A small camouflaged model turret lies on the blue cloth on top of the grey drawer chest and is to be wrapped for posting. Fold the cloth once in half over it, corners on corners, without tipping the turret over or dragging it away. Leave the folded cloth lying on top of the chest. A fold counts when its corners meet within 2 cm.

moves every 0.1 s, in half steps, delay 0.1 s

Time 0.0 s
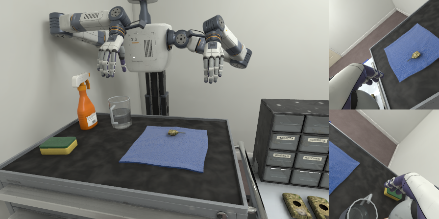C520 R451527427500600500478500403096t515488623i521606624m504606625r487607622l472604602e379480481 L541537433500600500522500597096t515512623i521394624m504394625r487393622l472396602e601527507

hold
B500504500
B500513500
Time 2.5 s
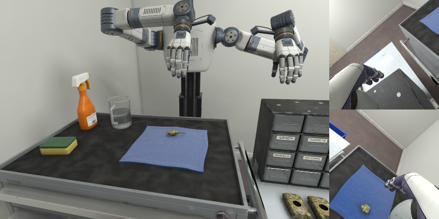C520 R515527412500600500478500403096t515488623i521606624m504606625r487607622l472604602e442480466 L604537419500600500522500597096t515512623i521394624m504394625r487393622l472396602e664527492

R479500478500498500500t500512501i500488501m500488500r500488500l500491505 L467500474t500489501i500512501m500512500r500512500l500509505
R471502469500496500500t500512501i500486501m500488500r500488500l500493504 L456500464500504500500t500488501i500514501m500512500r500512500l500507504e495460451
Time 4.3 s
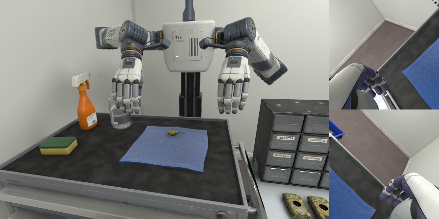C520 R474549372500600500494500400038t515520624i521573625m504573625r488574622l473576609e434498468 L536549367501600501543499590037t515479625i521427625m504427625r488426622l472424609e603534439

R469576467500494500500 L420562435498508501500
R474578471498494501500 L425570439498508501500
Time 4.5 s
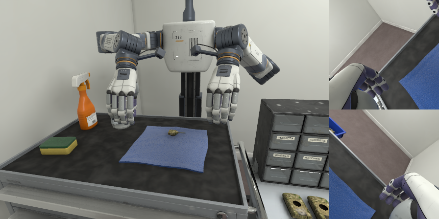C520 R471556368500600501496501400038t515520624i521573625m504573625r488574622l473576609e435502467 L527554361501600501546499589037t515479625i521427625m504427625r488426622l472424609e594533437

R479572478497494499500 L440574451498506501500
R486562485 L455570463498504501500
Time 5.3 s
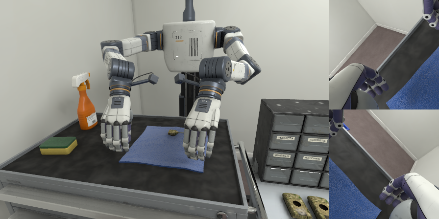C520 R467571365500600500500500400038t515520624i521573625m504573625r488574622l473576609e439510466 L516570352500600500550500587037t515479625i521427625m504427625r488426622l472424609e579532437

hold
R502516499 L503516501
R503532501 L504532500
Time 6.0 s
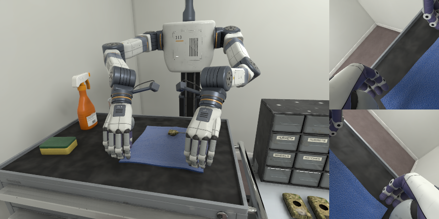C520 R467579365500600500500500400038t515520624i521573625m504573625r488574622l473576609e441515466 L517579352500600500550500587037t515479625i521427625m504427625r488426622l472424609e579536439

R500516500 L500514500
hold
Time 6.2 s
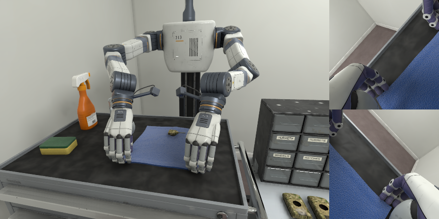C520 R467580365500600500500500400038t515520624i521573625m504573625r488574622l473576609e441515466 L517581352500600500550500587037t515479625i521427625m504427625r488426622l472424609e579536439

R499512498500500500500 L501510497
Lt500502500
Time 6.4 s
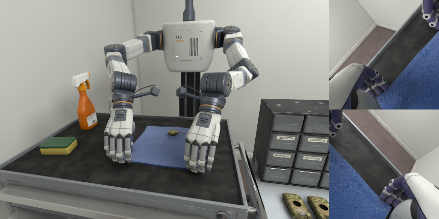C520 R468581365500600500500500400037t515521624i521573625m504573625r488574622l473576609e441516466 L517581353500600500550500587036t515478624i521427625m504427625r488426622l472424609e578536439

hold
R498512501t500505500i500495500m500496500r500495500l500495500 L500508500t500495500i500505500m500505500r500505500l500505500
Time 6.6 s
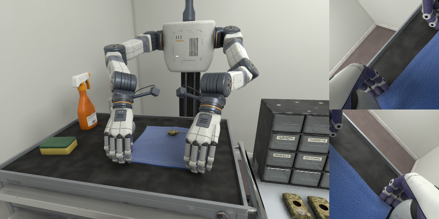C520 R468581365500600500500500400037t515520624i521573625m504573625r488574622l473576609e441516466 L517581353500600500550500587037t515479624i521427625m504427625r488426622l472424609e578536439

R499510503 L501508502t500496500
R500508504i500495500m500496500r500495500l500495500 L502508503t501496500i500505500m500505500r500505500l500505500
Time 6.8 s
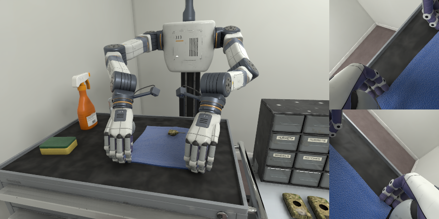C520 R468581365500600500500500400034t515522624i521571625m504571625r488571622l473573609e441516466 L517581353500600500550500587033t514478624i521430625m504429625r488429622l472427609e578536439

R500508504t500504500i500495500m500496500r500495500l500495500 L502508503t501496500i500505500m500505500r500505500l500505500
R500508504t501504500i500495500m500496500r500495500l500495500 L502508503t501496500i500505500m500505500r500505500l500505500
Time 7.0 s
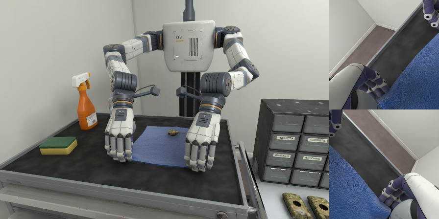C520 R468581366500600500500500400029t514524624i521568625m504568625r488568622l473571609e440515466 L517581353500600500550500587028t514476624i521432625m504432625r488432622l472430609e579537439

R502508506t501499500i500495500m500496500r500495500l500495500 L502508506t501496500i500505500m500505500r500505500l500505500
R502508506i500495500m500496500r500495500l500495500 L502508506t501496500i500505500m500505500r500505500l500505500
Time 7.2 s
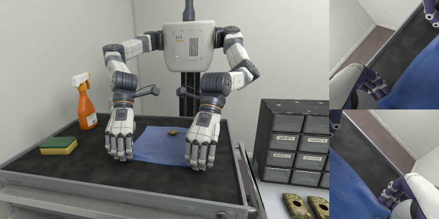C520 R468581366500600500500500400024t514526624i521565626m504566625r488565622l472567609e440515466 L517581354500600500550500587023t514474624i521435626m504436625r488435622l472433609e580537439

R502508506i500494500m500496501r500495500l500495500 L502508506t501496500i500506500m500505500r500505500l500505500
R502508506i500494500m500496501r500494500l500495500 L502508506t501496500i500506500m500505500r500505500l500505500
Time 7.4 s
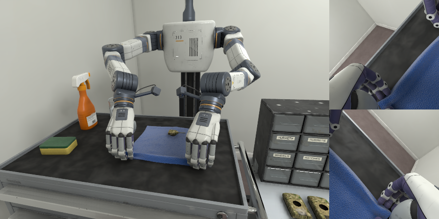C520 R468581367500600500500500400021t514526624i521562626m504563625r488561622l472564609e439515467 L517581355500600500550500587017t514471624i521438626m504439625r488438622l472436609e580538440

R502508506i500495500m500495500l500495500 L503508508t501496500i500505500m500504500r500504500l500504500
R502508506t501500500i500498499m500499499r500495500l500494500 L503508508t501496500m500503500r500503500
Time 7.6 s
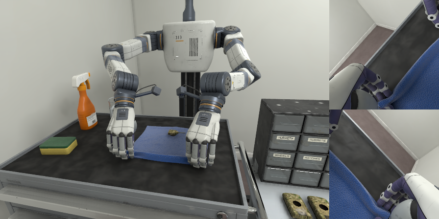C520 R469581367500600500500500400018t514526624i521558626m504560626r488557622l472560609e438515467 L517581355500600500550500587010t514468624i521442626m504443625r488442622l472440609e581539440

R502508506t502516497i499491497m500496498r500496500l500495500 L502508506t501496500
R503508508t504531489i499484493m500492496 L503508505t501496500
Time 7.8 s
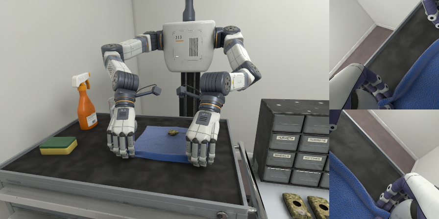C520 R469581368500600500500500400015t514527623i521556625m504559625r488555622l472557609e438515467 L517581356500600500550500587008t514466624i521443626m504443625r488443622l472441609e582539440

R502506506t506538482i499480490m500489495 L502508506t501495498i500506498m500502499r500506500l501506500
R500506504t505533483i499480491m501490496r500497500l500497500 L502508506t503482493i499513495m500506497r500507500l501508500
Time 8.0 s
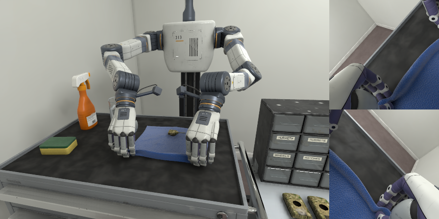C520 R469581369500600500500500400002t515537622i521553624m504555623r488553622l472555609e437515467 L517581356500600500550500587006t514464624i521443626m504443625r488444622l472441609e582539440

Lt504474488i499517493m500509496
Rt505532483i500478490m501491497r500497500l500497500 Lt503478491i499514494m500507497
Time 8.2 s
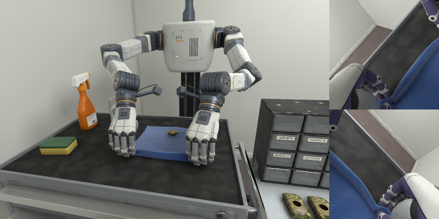C520 R469581369500600500500500400001t515537622i519553624m504554623r488552622l472554609e437515468 L517581357500600500550500587002t515462623i521446625m504445625r487449622l472447609e583540440

Rt505530485i500479491r500497500l500497500 Lt503480492i498513495
Rt504526488i500481492m500491497r500496500l500497500 Lt502482493i497511496m501505498
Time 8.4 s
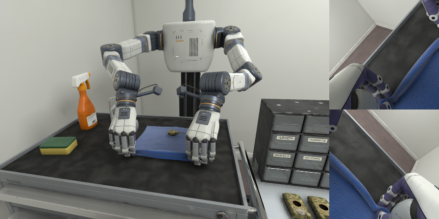C520 R469581369500600500500500400001t515537622i520553625m505553624r488550622l472552609e437515468 L518581357500600500550500587001t515462623i522446625m503445625r488450622l473449609e583540441

R498504501t503522491i500483494m500492498 L502504499t502485495i498510497r500501500
R498498501t502518494i499486495m500494498 L502496499t502488496i500509497m501504499l500501500e507492496
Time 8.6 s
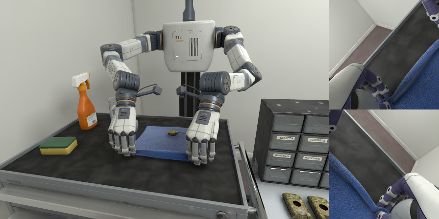C520 R469581369500600499500499400001t515536623i520552625m505552624r487548622l472550609e437515468 L517581357500600500550500587001t515462623i521446625m504445625r488451622l473449609e583540441

R497486502t502514497i502489497m499495499 L503486501t502491497i500508497r500501500
R498470504t502511497i504491497m499496499 L503470505t501493498i500506498m500503499r500501500
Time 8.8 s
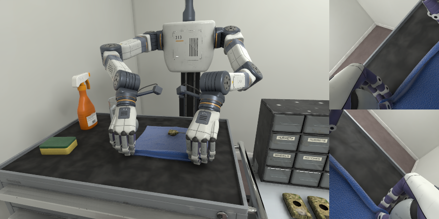C520 R469580369500600500500500400002t515535624i519552626m504552625r488547622l472549609e436514468 L518580357500600500550500587001t515463624i522446626m504446625r488451622l473450609e584539440

R502450511t501509498i501492497m500496499 L505452511t500495499i499505498
R504440521t500508498i499493498 L506440520t500496500i499504499m500502500
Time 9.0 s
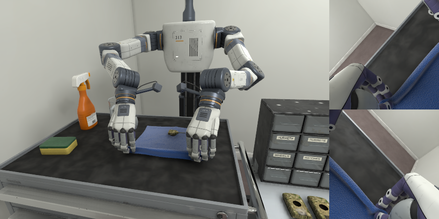C520 R469577370500600500500500400002t516533624i521550625m504551625r488547622l472549609e435513468 L518578358500600500550500587002t515463624i522446626m504446625r488452622l473450609e584539440

R508438531t500508498i499495498 L508438531t500497500
R508454531t500507499i500496499 L508452531t500497499r500501500l500501500
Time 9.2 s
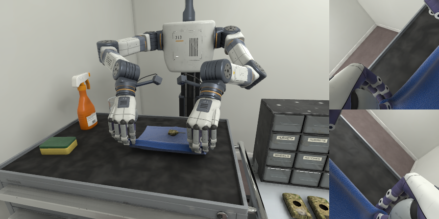C520 R470571372500600500500500400002t516533625i521550626m504551625r488547622l472549609e433510469 L518571360500600500550500587003t515464624i521446626m504446626r488452622l473450609e586538439

R505474518t500505499m500498499 Lt500497499
Li500504499m500502499
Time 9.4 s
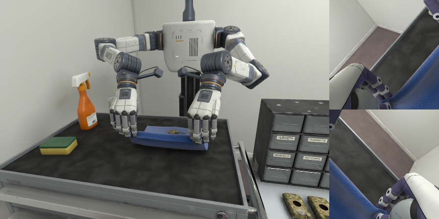C520 R471566375500600500500500400003t516533625i521551626m504551626r488547622l472549609e429507471 L519567363500600500550500587003t515464625i521446626m504446626r488453622l473451609e590538439

Rt499504499 Lt500497499
Ri499495498
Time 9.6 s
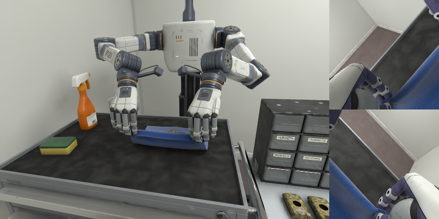C520 R471566375500600500500500400003t516533625i521551626m504551626r488547622l472549609e429507471 L519567363500600500550500587003t515464625i521446626m504446626r488453622l473451609e590538439

Rt499504499
L501498502
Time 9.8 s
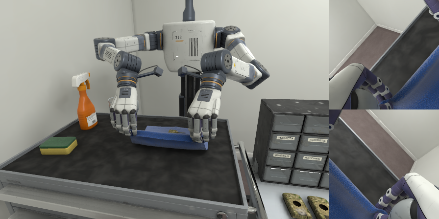C520 R471567375500600500500500400003t516533625i521551626m504551626r488547622l472549609e429507471 L519567363500600500550500587003t515465625i521447626m504446625r488453622l473451609e589538439

Ri500496499m500498500 L501498502t500497499
R503490508 L504490509
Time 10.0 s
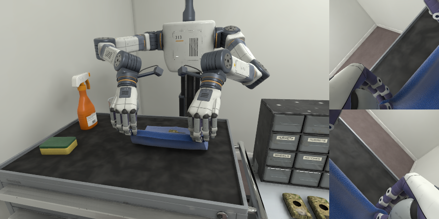C520 R471566375500600500500500400003t516533625i521551626m504551626r488547622l472549609e429507471 L519567363500600500550500587003t515465625i521447626m504447625r488453622l473451609e590538439

R506480520t500503499 L506478520
R508470535 L509470537
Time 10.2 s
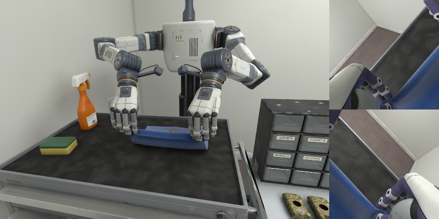C520 R471566376500600500500500400003t516532625i521551626m504551626r488547622l472549609e429506471 L520566364500600500550500587003t515465625i521447626m504447625r488453622l473451609e590538439

R511470550 L514470551
R514480558 L517480563
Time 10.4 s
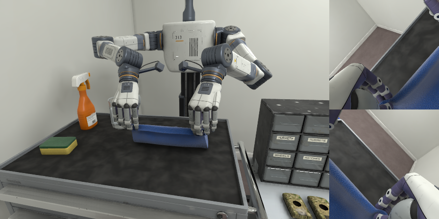C520 R472562381500600500500500400003t516532625i521550626m504550626r488547622l472549609e425504474 L521562369500600500550500587003t515465625i521447626m504447625r488453622l473451609e594539440

R515494564m500499499 L517492567
R516514561 L519512566
